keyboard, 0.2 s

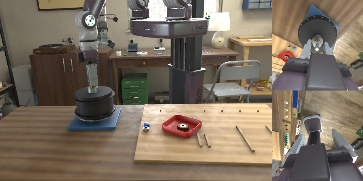R -196 165 1292, 0 100 0, -45 0 89, 94. L -178 245 859, 0 100 1, -32 -1 95, 43. Base. Camera 412, -1 32 95, 100 4 0

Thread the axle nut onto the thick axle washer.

L> d1 r18 s1
